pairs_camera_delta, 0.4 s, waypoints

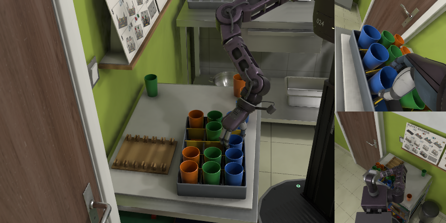R 220 99 1282, 7 82 58, -87 33 -37, 47, tips 13 9 104, 20 69 105, 5 68 105, -8 34 48, -18 34 44. Base. Camera 934, -7 -81 -58

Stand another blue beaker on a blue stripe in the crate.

position x=+0 y=+0 z=+0 grip=+2 thumb thumb_x=+0 thumb_y=-2 thumb_z=+0 index index_x=+0 index_y=+2 index_z=+0 middle middle_x=+0 middle_y=+2 middle_z=+0 ring ring_x=+0 ring_y=+0 ring_z=+0 little little_x=+0 little_y=+0 little_z=+0 | base forward=+0 left=+0 turn_left=+0.0
